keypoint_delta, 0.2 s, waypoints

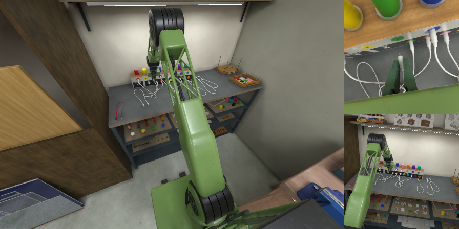R -181 559 1038, -12 91 41, 96 0 30, 11. Base. Camera 647, 0 71 71, 100 0 0

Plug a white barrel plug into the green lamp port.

R498501517508497512489497505 B500500500
